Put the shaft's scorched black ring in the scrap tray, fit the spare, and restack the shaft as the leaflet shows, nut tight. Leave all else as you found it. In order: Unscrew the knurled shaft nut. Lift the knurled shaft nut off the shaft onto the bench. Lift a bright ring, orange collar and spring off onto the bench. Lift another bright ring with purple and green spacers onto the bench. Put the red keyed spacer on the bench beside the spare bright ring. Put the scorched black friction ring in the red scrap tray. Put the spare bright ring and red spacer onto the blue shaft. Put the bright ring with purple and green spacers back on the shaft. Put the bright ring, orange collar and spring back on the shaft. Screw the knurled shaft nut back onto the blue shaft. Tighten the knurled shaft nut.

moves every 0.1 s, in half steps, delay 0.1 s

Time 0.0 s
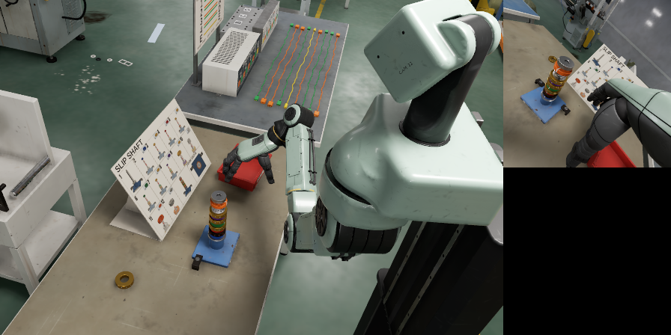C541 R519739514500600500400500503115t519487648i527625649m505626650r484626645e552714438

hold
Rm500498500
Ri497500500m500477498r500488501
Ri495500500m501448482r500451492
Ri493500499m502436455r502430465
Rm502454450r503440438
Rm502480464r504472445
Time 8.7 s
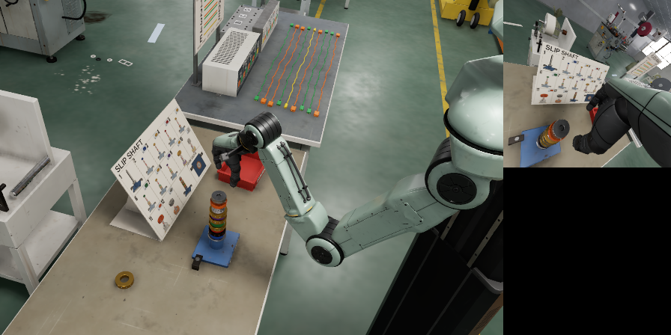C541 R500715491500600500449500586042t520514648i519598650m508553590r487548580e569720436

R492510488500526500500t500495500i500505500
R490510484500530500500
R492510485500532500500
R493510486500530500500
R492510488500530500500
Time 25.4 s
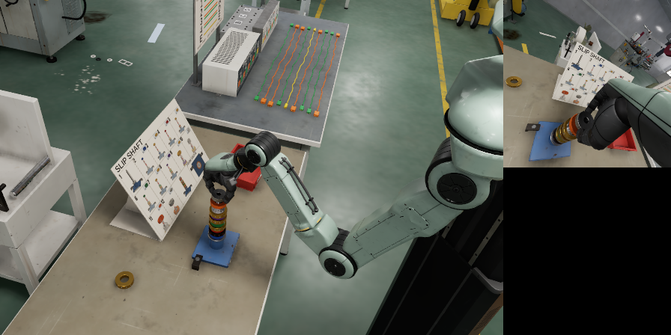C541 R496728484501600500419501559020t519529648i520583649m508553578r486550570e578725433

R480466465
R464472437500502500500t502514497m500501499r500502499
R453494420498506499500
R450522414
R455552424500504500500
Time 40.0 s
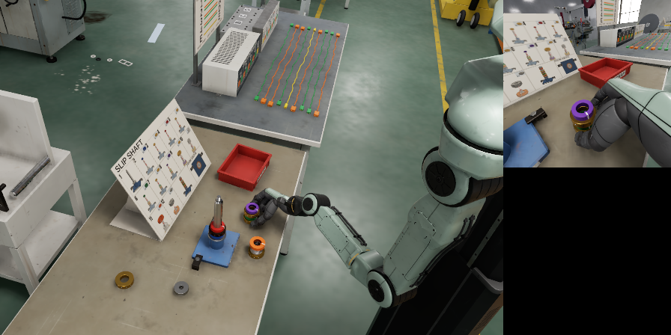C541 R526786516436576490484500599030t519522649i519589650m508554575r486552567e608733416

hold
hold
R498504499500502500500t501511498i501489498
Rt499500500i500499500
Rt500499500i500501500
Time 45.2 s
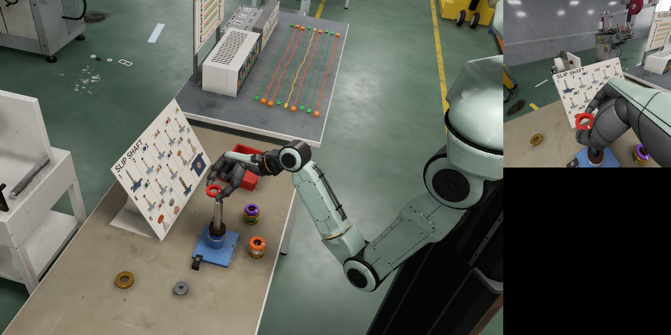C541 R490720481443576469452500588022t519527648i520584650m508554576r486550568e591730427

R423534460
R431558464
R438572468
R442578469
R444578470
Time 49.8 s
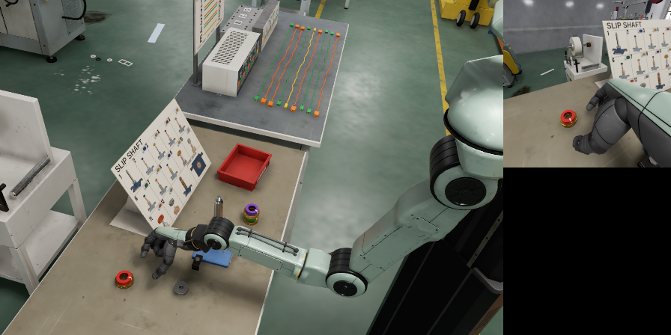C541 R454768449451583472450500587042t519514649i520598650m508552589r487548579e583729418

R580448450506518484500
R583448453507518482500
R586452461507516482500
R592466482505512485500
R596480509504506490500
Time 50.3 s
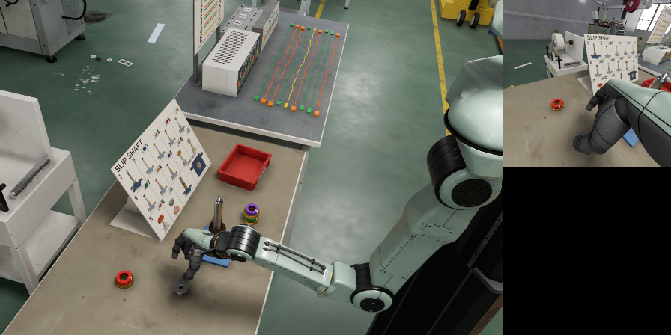C541 R475755440458589484464500593042t519514649i520598650m508552589r487548580e594732412

R594498538501498496500
R587514559499492502500
R577522567496490505500
R570522566496490505500
R564522563499490504500
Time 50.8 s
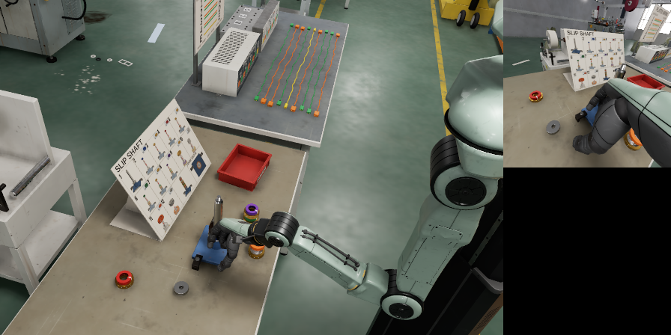C541 R499757453459589482460501592042t519514649i520598650m508552589r487548580e613734409

R561522561500492506500
R558522561499492504500
R550518564498492506500
R541516569498494509500
R523512578495496512500
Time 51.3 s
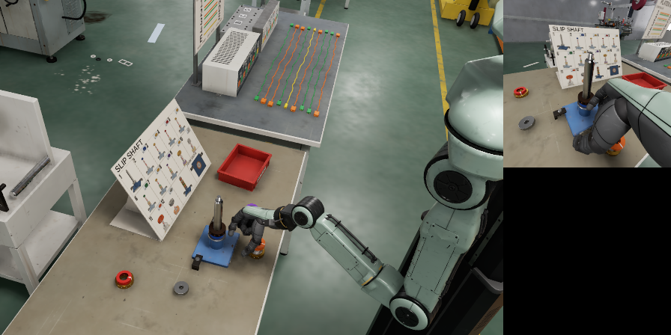C541 R514762470456586476452500588042t519514649i520598650m508552589r487548580e619733403

R497504590491500516500
R463502579490502518500
R433508548493502515500
R423512513496502510500
R434512485
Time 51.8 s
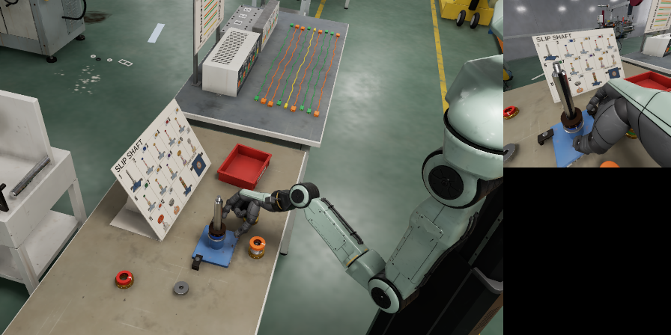C541 R503764488444576469451500587042t519514649i520598650m508552589r487548580e607733415

R457510476
R482504484
R495500496500502500500
hold
hold
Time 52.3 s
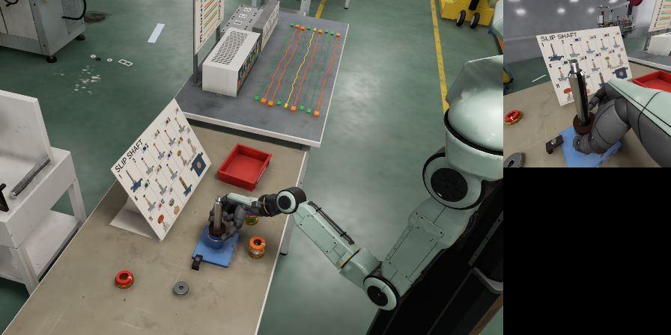C541 R497766485443576469452500588042t519514649i520598650m508552589r487548580e606733415

Rt500504500i500497500
Rt500507500i500493500
Rt500510500i500490500
Rt500511500i500489500
Rt500501500i500498500
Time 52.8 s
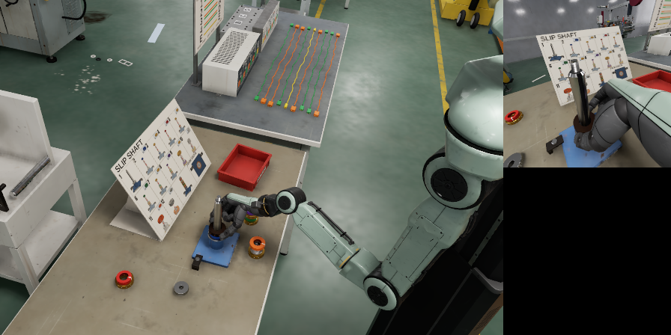C541 R497766485443576469452500588031t519521649i519590651m508552589r487548580e606733415

Rt501508498i501491498m500500498r500500498
Rt501517497i502483497m500500496r500500496
R501496498t502521496i503479496
R501484498m500500496r500500496
R500468500t502522496i503477495m500500496r500500497
R502444501m500500496r500500497
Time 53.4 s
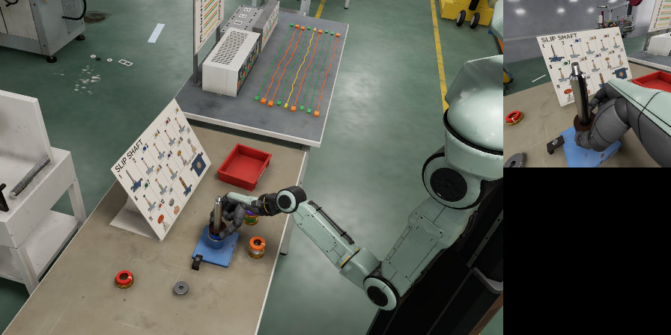C541 R497763485443576469452500588029t519523648i520589650m508552583r487548574e606733415

R502426501m500500496r500501497
R502418501
R502416501m500500496r500501497
R502416501
R500414500m500501497r500501497
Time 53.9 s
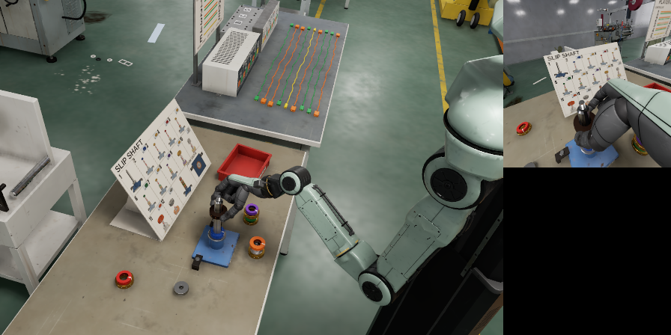C541 R497741485443576470453500588029t519523649i520589650m508552577r487550570e602733419

R501416498
R503420505
R508440533500504497500m500501499r500502499
R515462566501510493500
R518484587502514491500
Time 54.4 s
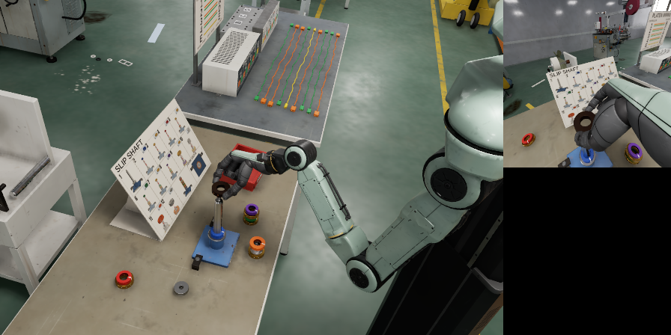C541 R499723492444578472456500590030t519523649i520589650m508554575r486552568e594730429

R520504596502518491500
R521520595501518490500
R521532589502518491500
R521542586502518491500
R519550585502520491500
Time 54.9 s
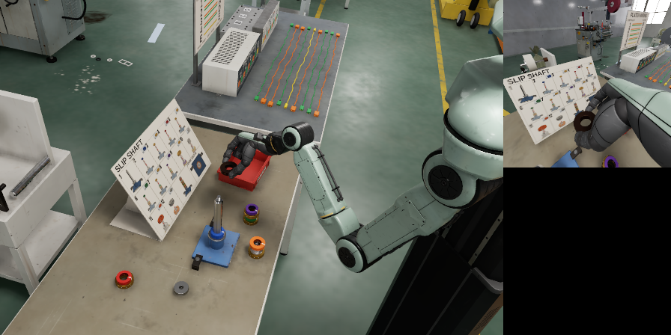C541 R504730518447583481471503596030t519523649i520589650m508554575r486552568e590727439

R518554584505520491500
R519556582504518490500
R517554581502518491500
R517554581505520491500
R519556582505520491500
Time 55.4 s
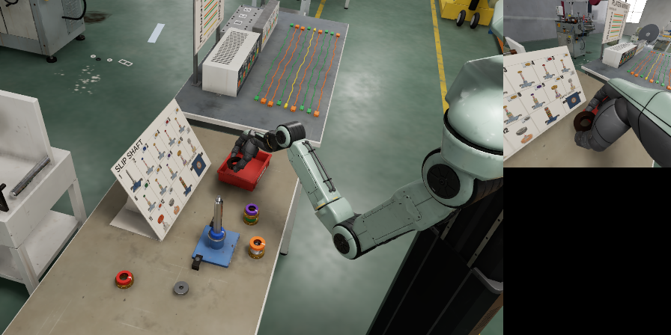C541 R509743539451587490486504599030t519523649i520589650m508554575r486552568e588724446

R519556579504518490500
R517556581504518490500
R517556581504520493500
R517554578504518493500
R517552575505518491500
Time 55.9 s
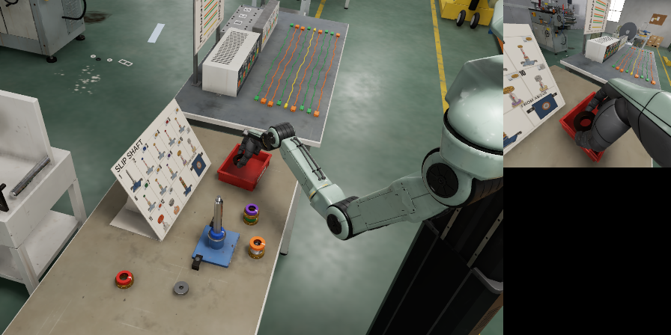C541 R514761564458591500505503600030t519523649i520589650m508554575r486552568e583716459

R515544566505516491500
R509534550502512494500
R505518528503508497500
hold
R500500497
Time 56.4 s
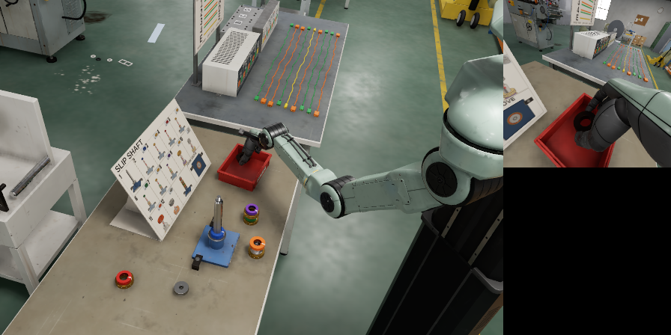C541 R517769576463593504514501599030t519523649i520589650m508554575r486552568e580710467

hold
hold
R500500500
R499512502
R494536500
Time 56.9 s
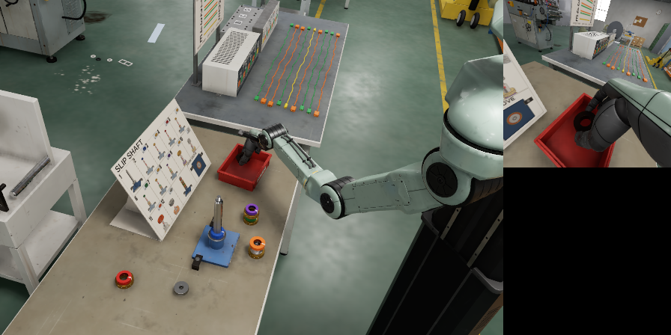C541 R516770576463593505514500599030t519523649i520589650m508554575r486552568e579709467

R493554499
R492556501
R494546500
R497530500
R501514498
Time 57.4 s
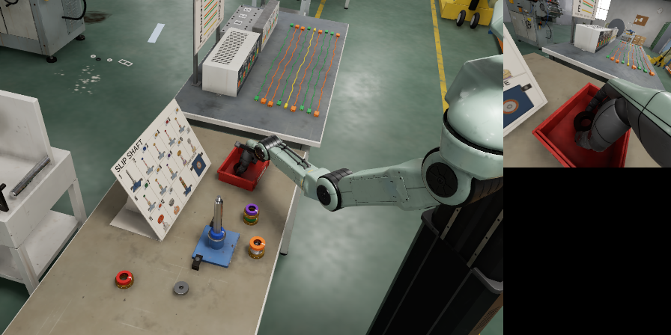C541 R515783576463593505514500599030t519523649i520589650m508554575r486552568e576705471

R501504498
hold
hold
Rt502518497i502482497
R500500500t501507499i501493499
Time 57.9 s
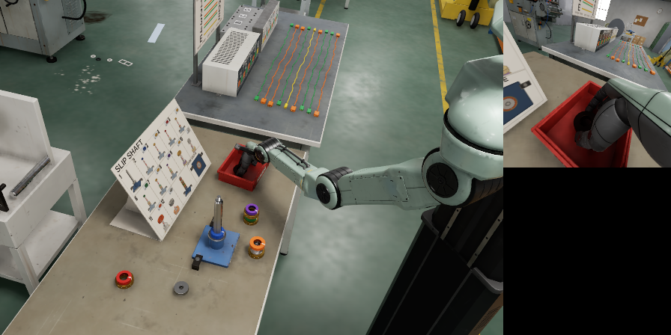C541 R515784576463593505514500599030t519523649i520589650m508554575r486552568e576705471

Rt500499500i500501500
hold
Rt500499500
R500494500i500501500
R501474498t500497500i500503500
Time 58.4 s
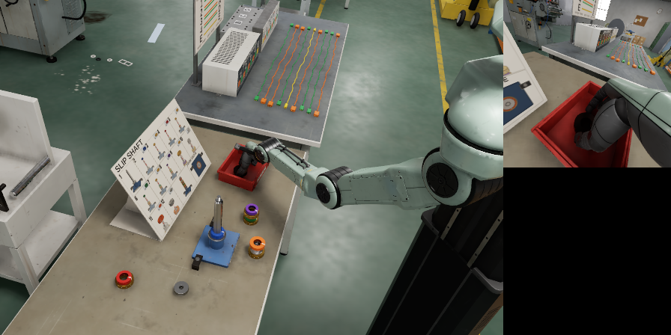C541 R515783576463593505514500599032t520521649i520591650m508554575r486552568e576705471

R500448497t500494500i500506500m500499503r500499503
R495428490500498500500t500491500i500509500m500499507r500498506
R489418482500496500500t500490500i500510500m500501508r500499506
R473426461499492502500t500489500i500511500m500500507r500499506
R457436437498488506500t500490500i500510500m500500506r500499506
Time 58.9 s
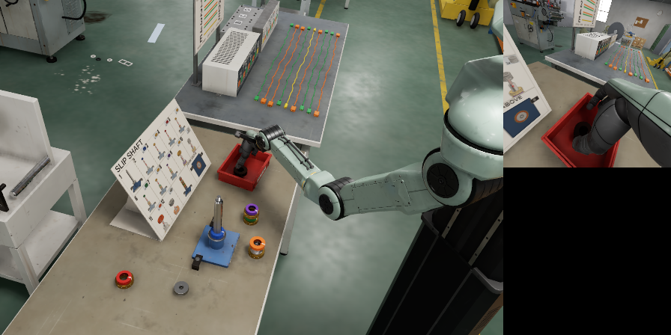C541 R512765572462592505511500599050t519509649i520604650m508554584r487550574e578711464

R448444423498486506500i500506500m500499505r500498505
R445446420498484506500t500497500m500499504
R446450419498484506500
R444454418498484506500
R441462415496484507500
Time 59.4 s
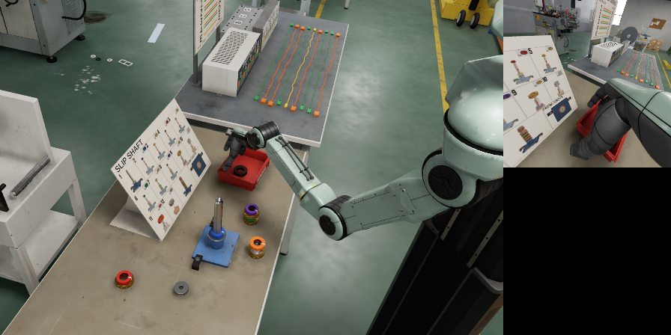C541 R497750550457590498498501600059t519502649i520609650m508552589r487548579e578718453

R440472414495484506500
R440484411496484505500
R438490410498484506500
R438498410496484507500
R438500410496484507500
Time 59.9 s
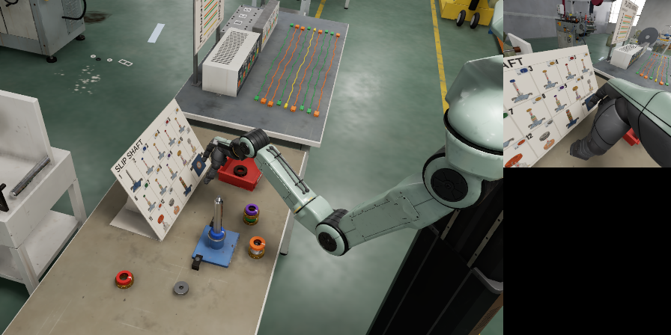C541 R483745527453588491485502599059t519502649i520609650m508552589r487548579e576721445

R438502410498484506500
R438500410499484507500
R440500411498486506500
R440502411498486506500
R440504411498484506500
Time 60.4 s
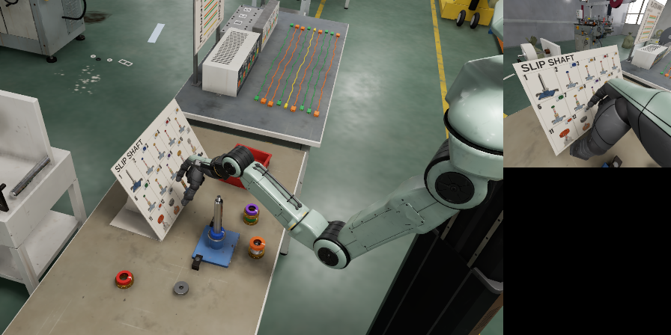C541 R464746500450585482470502595059t519502649i520609650m508552589r487548579e574723435

R440508411496484507500
R440518414496484507500
R443532416499486507500
R446546419499486507500
R449558424498484506500
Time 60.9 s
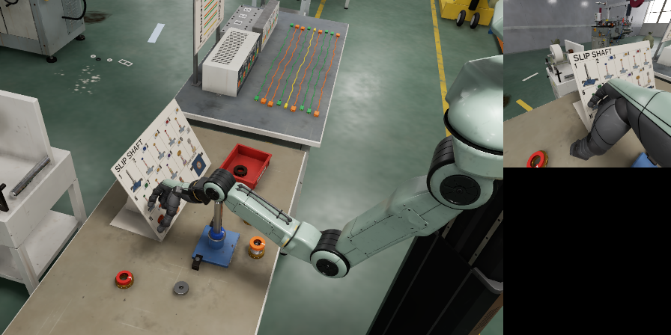C541 R448753475449582474457502590059t519502649i520609650m508552589r487548579e571723429

R452566430496484507500
R454570434498486509500
R456572435499486507500
R454572434499486507500
R460564442498488506500
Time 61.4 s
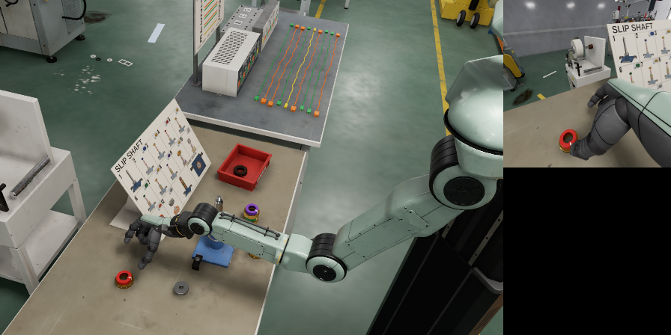C541 R435772456449578464444501583059t519502649i520609650m508552589r487548579e565721425

R470550455499492504500
R484528476500496503500
R495510493
R500500500
hold
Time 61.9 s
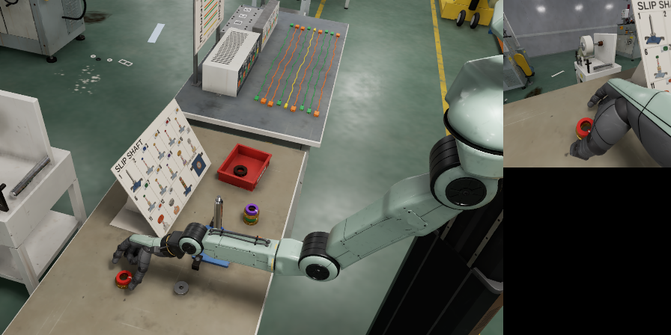C541 R431778449448577462441500580059t519502649i520609650m508552589r487548579e562720424

R500502500t500501500
R500518500t500505500i500496500
R500536500t500508500i500493500
R500540500t500510500i500490500
R500530500t500511500i500490500
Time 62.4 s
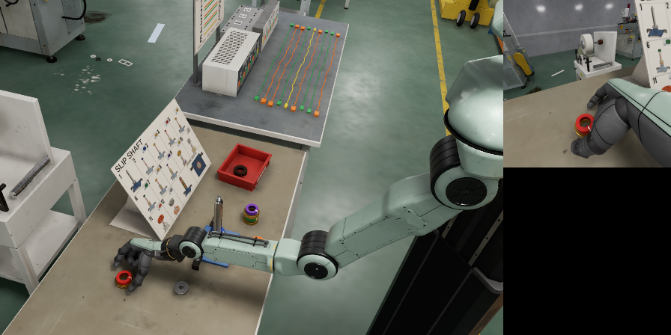C541 R431784449449577462441500580051t520508649i520604650m508552589r487548579e560719425

R500516500t500511500i500489500
Rt500510500i500489500
Rt499509500i500488500
Rt499509500i500495500
Rt499500499i500497499
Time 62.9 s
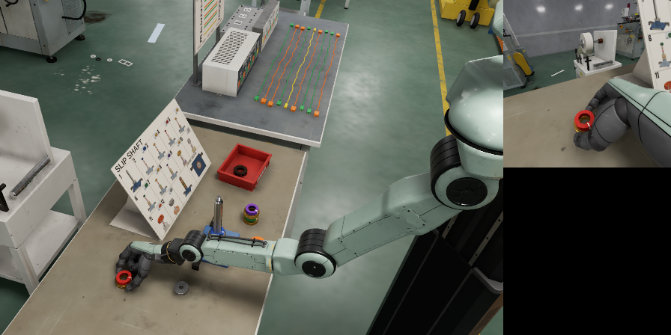C541 R430786449448577462441500580031t521521649i520590650m508552589r487548579e559718425

Rt500509498i501489498m500500498r500500498
Rt500517497i502481496m500500496r500500496
Rt500520496i502479495
R503496500t500522496i502478495m500500496r500500497
R503484500m500500496r500500497
R507460504t501522496m500500496r500500497
R513436509m500500496r500501497
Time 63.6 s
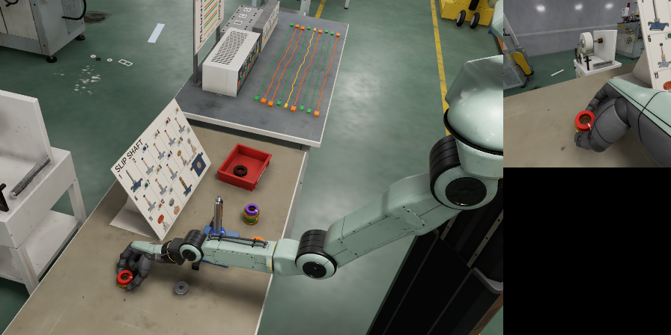C541 R431784449449577462441500581029t519522648i519588649m508552583r487549574e561719425

R532428517m500500496r500501497
R550428525500502500500
R559430530m500501497r500501497
R562428532499502502500
R563428534499504502500
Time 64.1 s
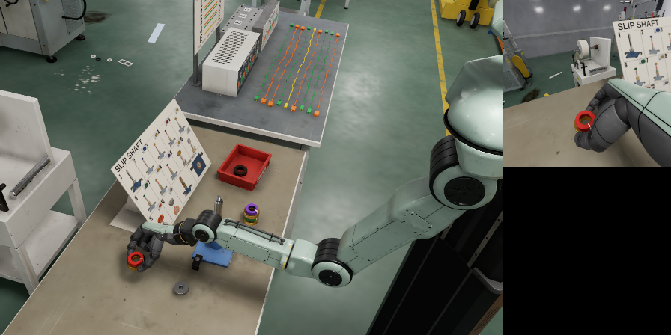C541 R442765455448577463442500582029t519522648i519588649m508553577r487550569e575726424

R563426534t503522496m500501499r500502499
R563426534500502500500
R565426535
R563428534498502499500
R563428534498502499500
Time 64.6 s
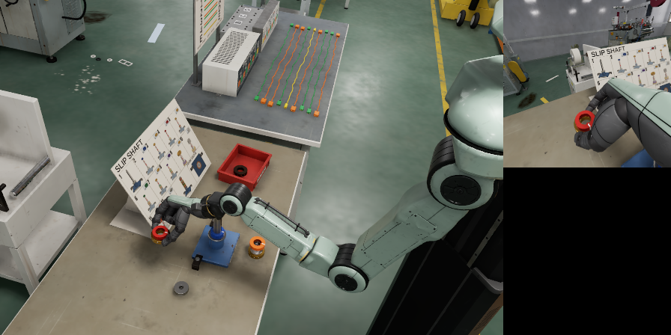C541 R460745465446576465445499583030t520522648i519588649m508554576r486552568e585729424

R565426535500502500500
R566428533500502500500
R569434536498502499500
R574440540498502499500
R580456542500502500500
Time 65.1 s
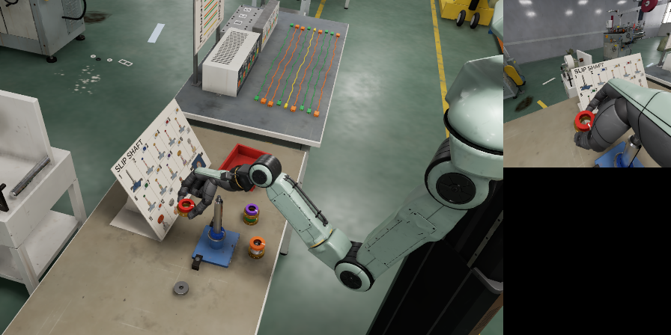C541 R476729473445576466447500585030t520522649i519588649m508554576r486552568e588730426

R586476545500504500500
R577496540
R555514529
R531516516
R510508506
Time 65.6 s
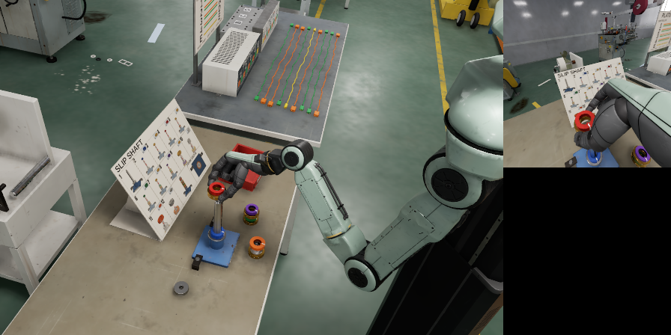C541 R497725484444576467449500586030t520522649i519588649m508554576r486552568e596731426

hold
hold
R501502498
R500518500
R499536502
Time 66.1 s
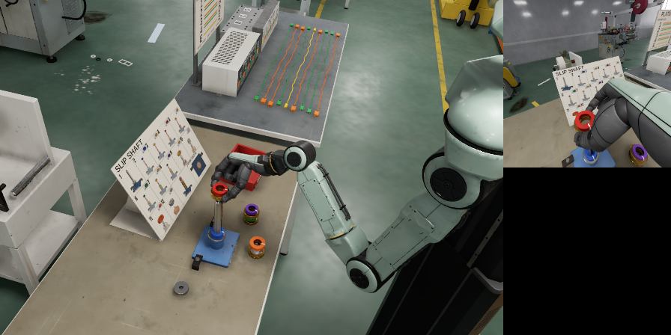C541 R497725485444576467449500586030t520522649i519588649m508554576r486552568e596731426

R497544500
R498544499
R501546498
R503550500
R502560501
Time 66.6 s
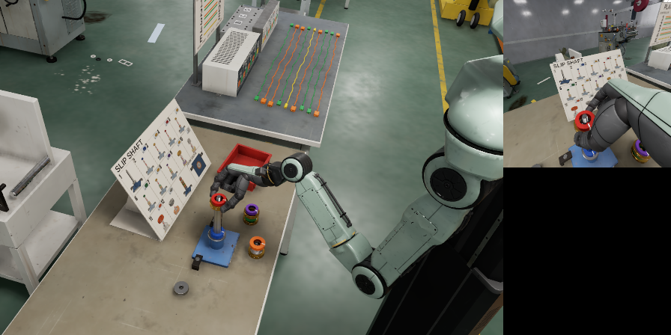C541 R497738485444576467449500586030t520522649i519588649m508554576r486552568e601732421

R500572500
R501576498
R503574500
R503564500
R503552500
